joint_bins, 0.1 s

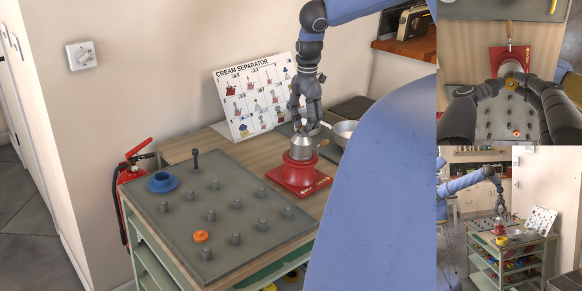R joints 122 34 -124 114 -66 18 -24, 708 -185 216, 0 0 -100, -99 -16 0, 14, tips 0 -18 176, 15 17 178, -15 20 178. Torso joints 663. Base. Camera -289 521 849, 80 -33 -51, -39 -92 -3

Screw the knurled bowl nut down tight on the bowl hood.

126 129 131 128 125 127 165 1 128 128 128 128 128 128 128 128 128 128 128 128 128
